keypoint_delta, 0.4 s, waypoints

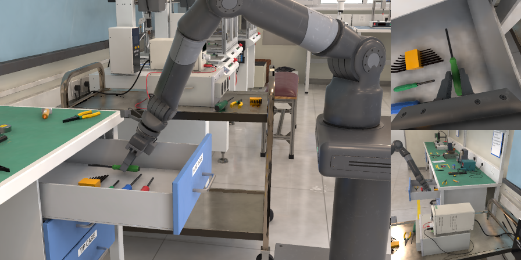R -213 487 1358, -53 84 11, 21 0 98, 20. Camera 520, 0 27 96, 100 0 0

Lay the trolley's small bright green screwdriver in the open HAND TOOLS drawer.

R490514503497500485503500515
